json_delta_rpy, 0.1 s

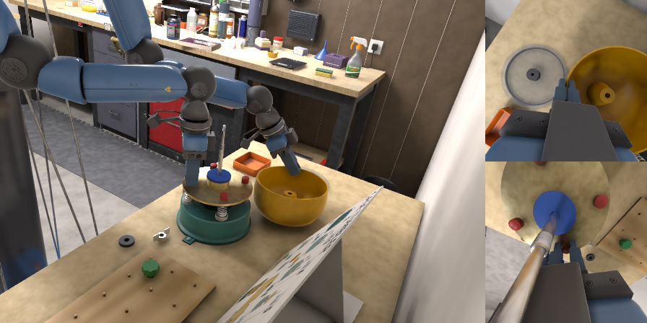R 472 130 128, 0 -1 -100, 66 -75 1, 17. L 621 408 94, 52 25 -81, 33 -94 -8, 6. Camera 904 -464 572, -40 79 -47, 85 51 12

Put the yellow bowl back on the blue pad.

{"right": {"position": {"x": -0.1, "y": 0.1, "z": -2.3}, "grip": 0.00}, "left": {"position": {"x": -0.1, "y": -0.2, "z": 0.1}, "grip": 0.00}}
